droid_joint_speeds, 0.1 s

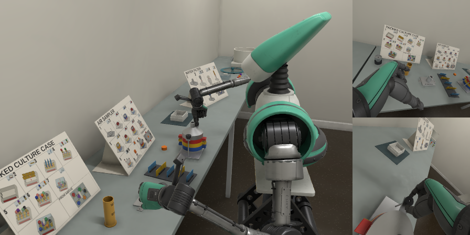R joints 28 91 -42 106 51 -89 116, 363 -562 130, 0 -1 -100, -9 -100 1, 11, tips 14 28 124, 15 65 125, 7 45 62, -10 43 56, -22 42 51. L joints -6 27 36 122 86 -86 21, 377 285 242, 0 -82 -57, -100 1 -1, 68, tips 15 9 124, 15 -103 125, 6 -44 74, -10 -40 66, -21 -39 60. Torso joints 349. Base. Camera 154 1136 828, 17 -92 -36, -98 -18 -1

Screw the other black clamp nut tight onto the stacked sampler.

[-0.04, 0.15, -0.06, 0.10, 0.00, 0.24, -0.14, 0.90, -0.015, -0.031, 0.005, -0.008, 0.017, 0.005, 0.000, 0.000, -0.009, 0.000, 0.000, 0.000, 0.000, 0.000, 0.000, 0.00, 0.00, 0.00, 0.00, 0.00, 0.00, 0.00, 0.30, 0.000, 0.000, 0.000, 0.000, 0.000, 0.000, 0.000, 0.000, 0.000, 0.000, 0.000, 0.000, 0.000, 0.000, 0.000, 0.000, 0.000, 0.000, 0.00]
